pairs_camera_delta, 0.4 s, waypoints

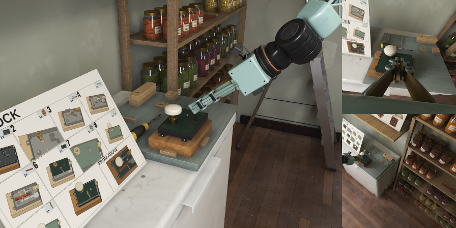R 80 -26 1035, -70 45 56, 41 -39 82, 4. Camera 559, 0 -90 -43

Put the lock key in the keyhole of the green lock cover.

position x=+0 y=+7 z=+4 grip=-4
